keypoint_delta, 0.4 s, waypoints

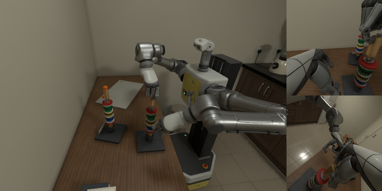R 51 384 615, -1 100 1, 28 1 -96, 9, tips 17 33 122, 19 69 123, 7 47 74, -11 44 66. L 98 479 499, -19 87 46, 92 0 38, 32, tips 14 -17 123, 16 -84 124, 7 -47 80, -11 -43 71. Base. Camera 710, 1 52 85, 100 -2 0

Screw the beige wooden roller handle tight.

R501499500519501488483500509t501514495i502486494m500500495r500501495 L501500499495501499503501502t500501500i500500499m500500500r500500500 B500500500
